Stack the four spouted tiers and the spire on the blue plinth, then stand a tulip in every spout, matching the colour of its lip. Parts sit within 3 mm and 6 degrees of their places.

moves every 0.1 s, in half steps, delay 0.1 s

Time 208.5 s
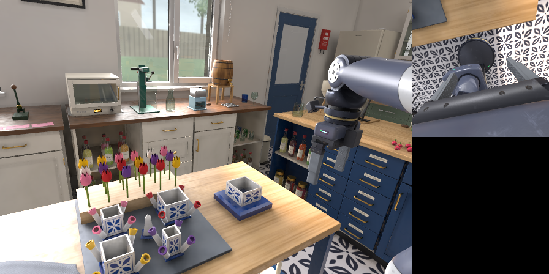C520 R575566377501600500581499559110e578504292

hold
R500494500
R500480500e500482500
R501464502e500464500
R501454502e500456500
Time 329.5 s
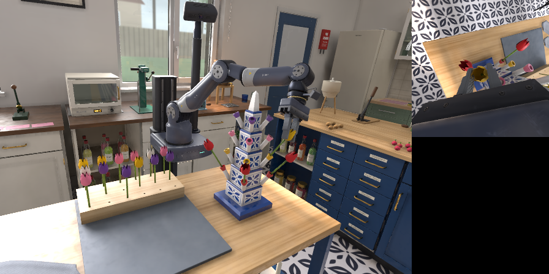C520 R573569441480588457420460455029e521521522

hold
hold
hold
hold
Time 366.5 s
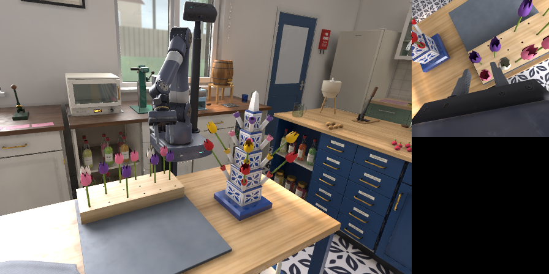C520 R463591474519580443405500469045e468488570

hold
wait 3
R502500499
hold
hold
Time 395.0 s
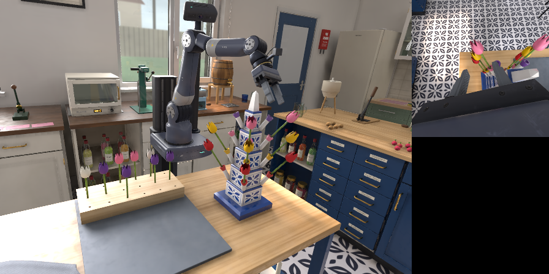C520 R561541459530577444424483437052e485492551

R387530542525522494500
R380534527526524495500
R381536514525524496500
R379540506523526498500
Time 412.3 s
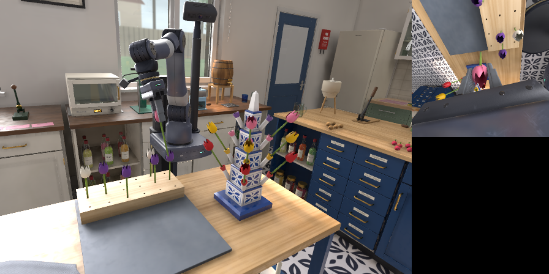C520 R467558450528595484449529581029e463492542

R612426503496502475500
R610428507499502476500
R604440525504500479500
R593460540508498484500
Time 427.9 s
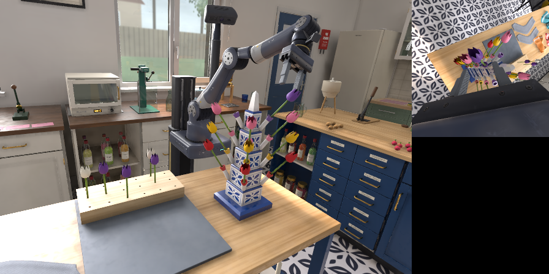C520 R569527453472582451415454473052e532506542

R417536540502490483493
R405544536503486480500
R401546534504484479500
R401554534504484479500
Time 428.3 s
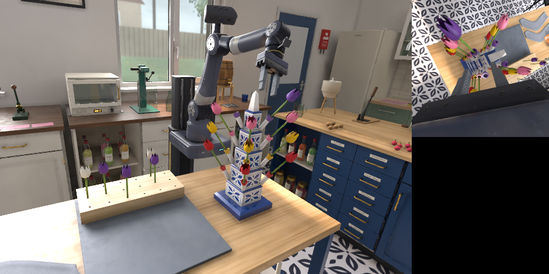C520 R552534461486585450413465465045e511493559

R404562532503484480500
R411570532503484480500
R417576532502484479500
R420582530500482480500
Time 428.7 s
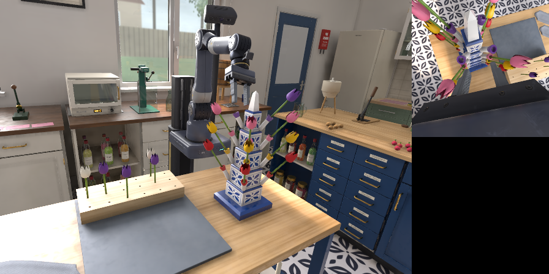C520 R531547468506587451414479453045e498489575

R422584526500482483500
R419586518500484483500
R420582513498484481500
R426578505498484484500
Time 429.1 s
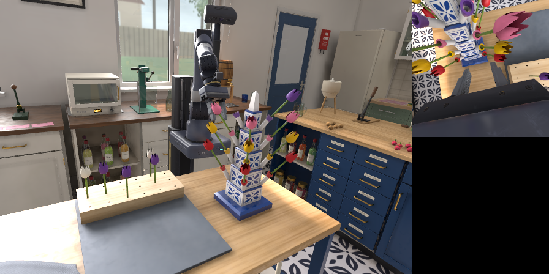C520 R514566473525585453419492442045e495488581

R434576499498486487500
R454564499497490490500
R477546500
R493526500500498500500
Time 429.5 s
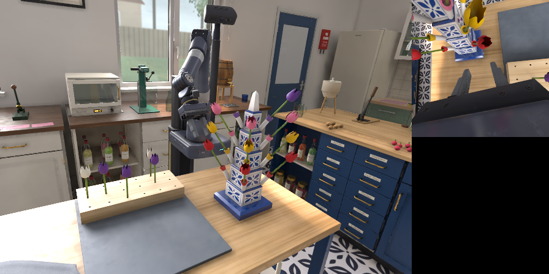C520 R500582474539580455425500434045e493489570

R497510500
hold
R500498500500500500500
hold
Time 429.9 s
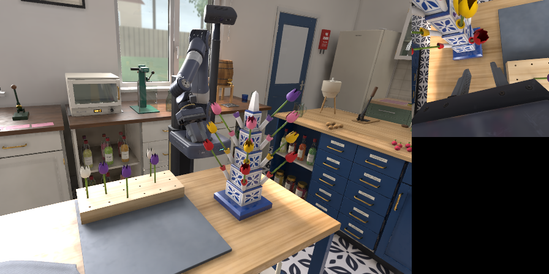C520 R499585474540580455425500434045e492490567

B500495500
B500485500
B500473500
B500461500
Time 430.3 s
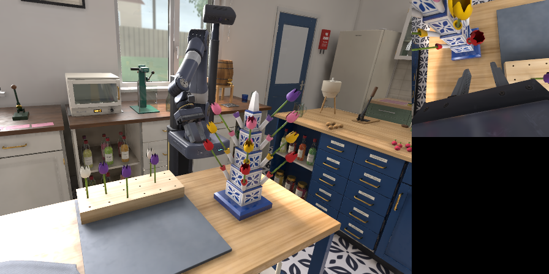C520 R496585472540580455425500434045e489490566

B500451500
B501444500
B501440500
B500438501
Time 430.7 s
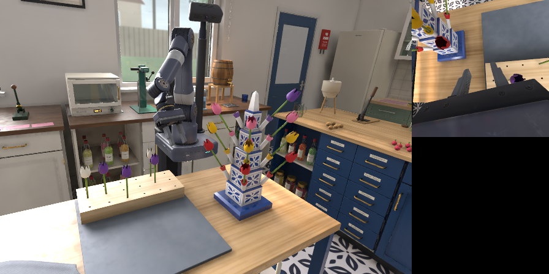C520 R476585460540580455425500434045e472490555

B500436501
B500439500
B500444500
B500451500
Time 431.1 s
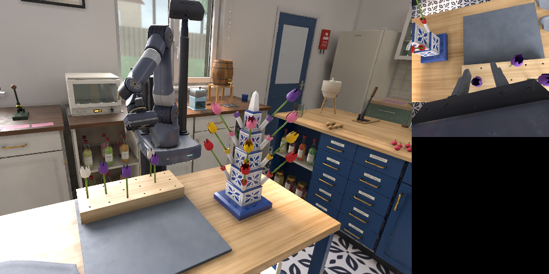C520 R453585446540580455425500433045e448490542

R501500502 B500460500
B500471500
B501482500
hold
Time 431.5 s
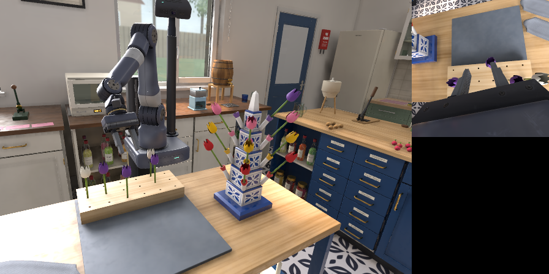C520 R439585438540580455425500433045e433490532

hold
hold
hold
hold
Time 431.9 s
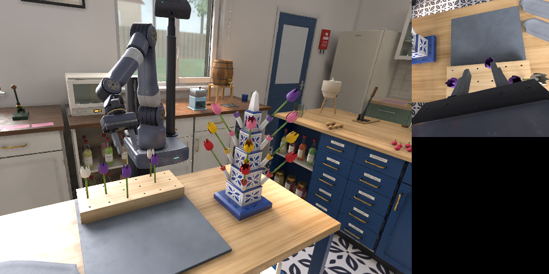C520 R439585438540580455425500433045e432490531

hold
hold
R502504489
R502510476
R505516464
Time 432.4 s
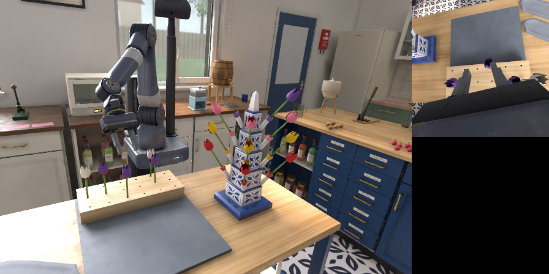C520 R439586437540580455425500433045e432490530

R506520458
R505518464
R502514476
hold
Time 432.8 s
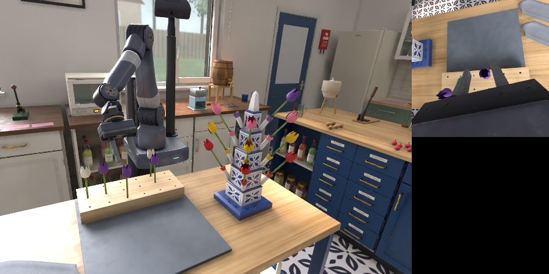C520 R440590429540580456425500433045e430492522

hold
hold
R500500500
R500502500
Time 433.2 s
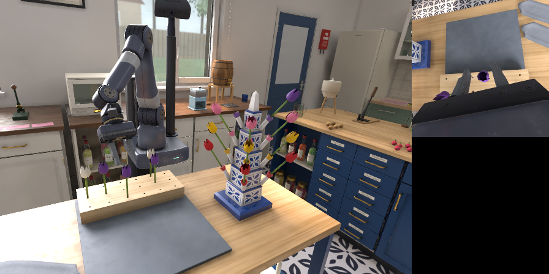C520 R440591427540580455425500433045e430492520

R500514503500498500500
R500528503
R500546503
R500554503
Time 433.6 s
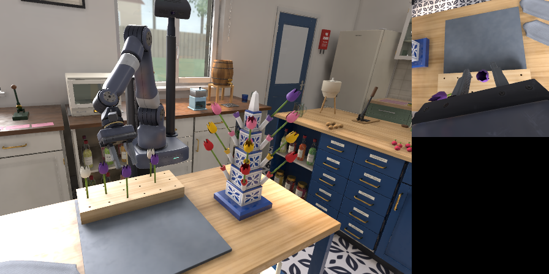C520 R440595427540580456426500433045e430493518

R498546501
R498532501
hold
R501504502
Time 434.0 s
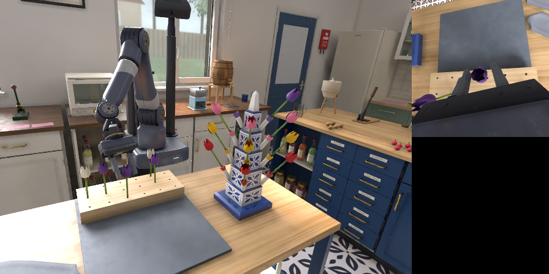C520 R440604428541580456426500433045e428496511

hold
R500500500500500500483
hold
hold
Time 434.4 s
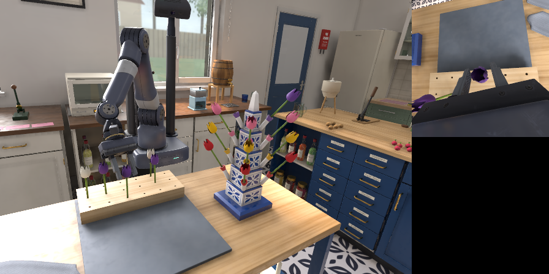C520 R441604428541580456426500433039e428496511

hold
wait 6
R503500500
hold
hold
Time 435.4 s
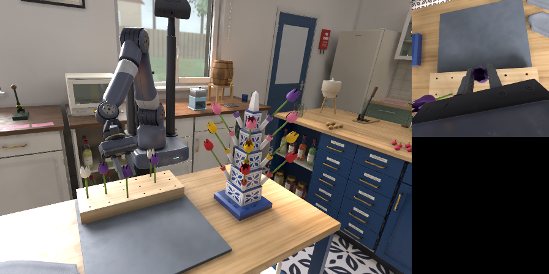C520 R441604427541580456426500433029e428496511

hold
R500480500
R500456500
R503436500
R507422500
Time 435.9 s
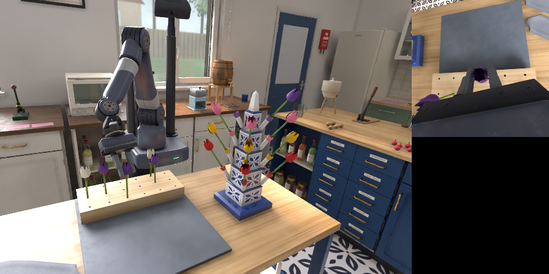C520 R441600427540580456426500433029e429495514

R529420498503500498500
R553422498506500495500
R575424494510498493500
R588424494511498492500
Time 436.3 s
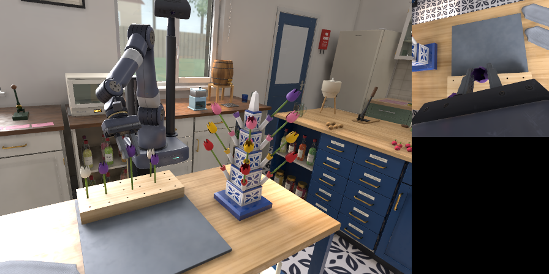C520 R447583427542580458426503433029e432491524

R592426493511500492500
R595424494511500492500
R594426492510498490500
R594426492510498490500
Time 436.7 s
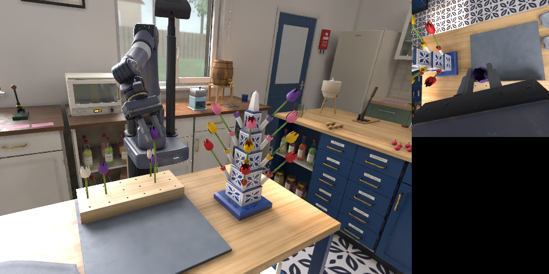C520 R467566426546581465426513433029e436491526

R594426492511498492500
R594426492511498492500
R596426491513498490500
R597426490512498489500
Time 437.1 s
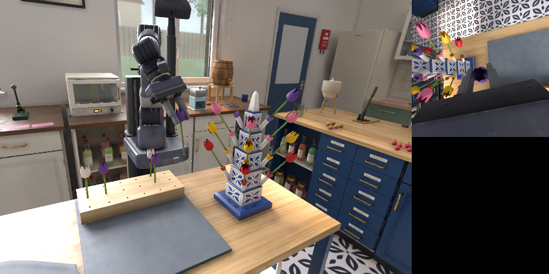C520 R488550424551581472428522434029e440492523

R594428489510500490500
R596428491511500492500
R597426490511498492500
R596430488510498490500
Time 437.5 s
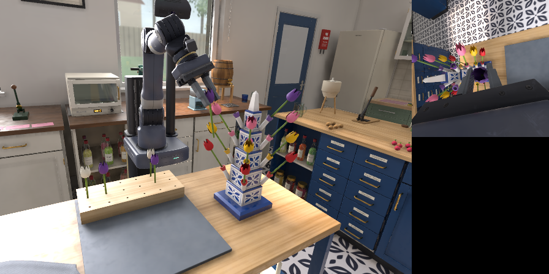C520 R509534422556580479430533437029e447495513

R589436488510498490500
R574448492508498491500
R555470496505500494500
R536488501504500495500
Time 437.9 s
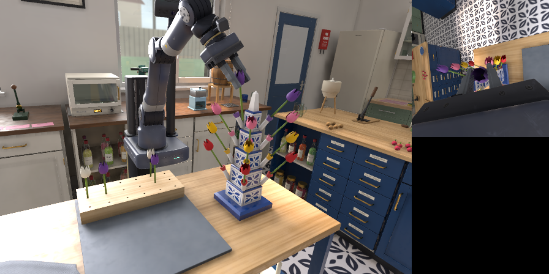C520 R529521419561578486433541439029e458505499

R514496502
hold
hold
hold
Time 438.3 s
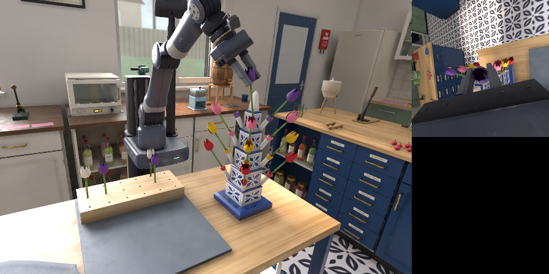C520 R534520419562577487433544440029e461508496

hold
R497498502
R495498504
hold
hold
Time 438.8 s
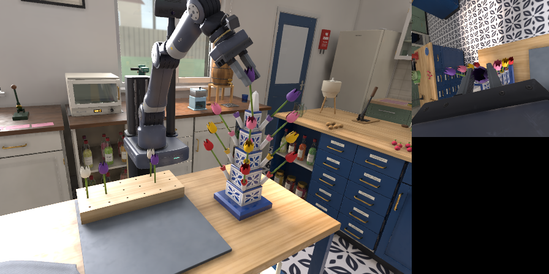C520 R534520419562577487434544440029e461508496

hold
R498504507500500497500
R497512512
R499520516
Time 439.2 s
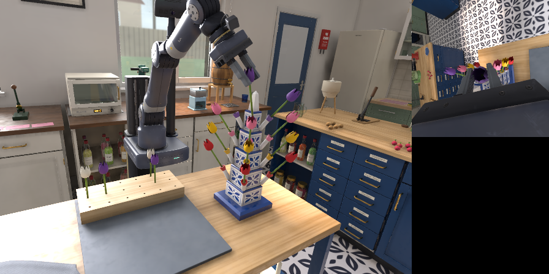C520 R534520420563577487434544440029e461507497

R505524514502498503500
R513530510508496507500
R518534507512494509500
R516534505513492510500
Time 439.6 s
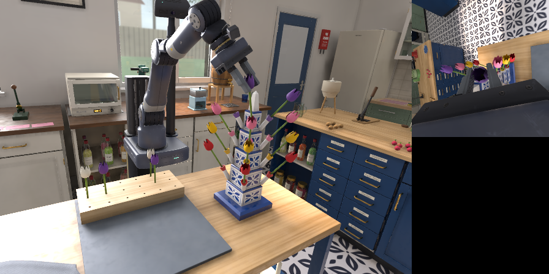C520 R535526422562578490434545440029e461506499

R512532506512494509500
R508524507508496504500
R505512506505496504500
R501504504
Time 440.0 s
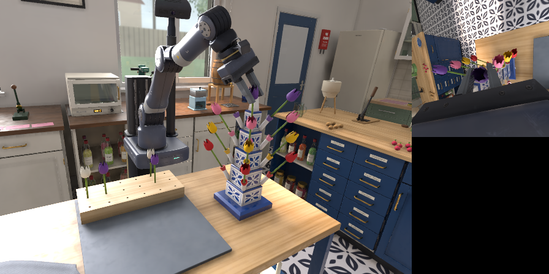C520 R538533423557582500434546441029e465511494

R498502501
hold
hold
R498498501500500500523
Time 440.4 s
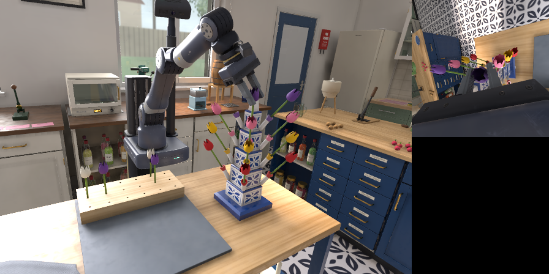C520 R539534423556583501434546440029e466512492

hold
hold
hold
hold
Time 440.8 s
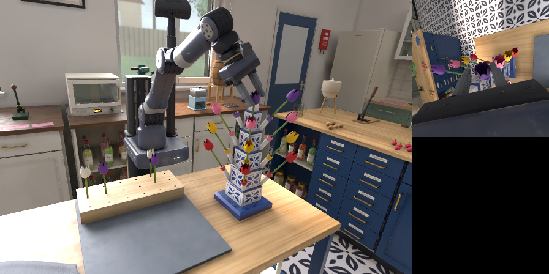C520 R539534423556583501434546440048e466513492

hold
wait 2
R482482503
R468468504
R459458506
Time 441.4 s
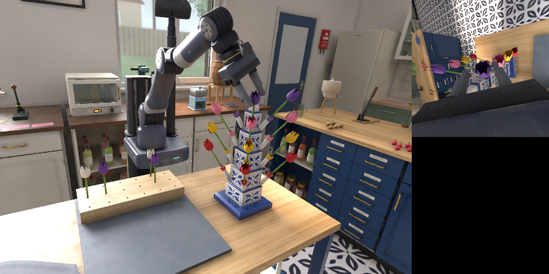C520 R538532423556583501434546440052e466512492

R456460508
R450484513500502503500
R443514520498502507500
R431542532497504512500
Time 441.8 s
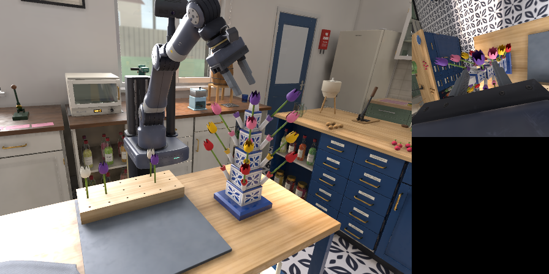C520 R528526425555583501433545441052e461508495

R419564538498506517493
R412576543496504518500
R408578544496504518500
R407576542497506520500
